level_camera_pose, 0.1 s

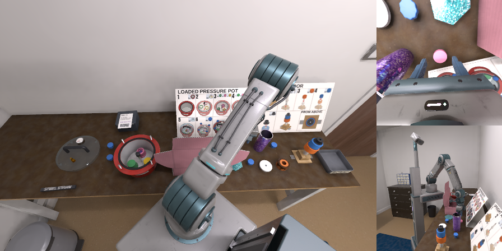R 306 765 526, -1 100 2, -99 -1 14, 64. Base. Head -47 50. Camera 821, 1 77 64, 100 -1 0
R577691381499600502401499514064 B500500500 E500500

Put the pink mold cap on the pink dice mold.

R576692382
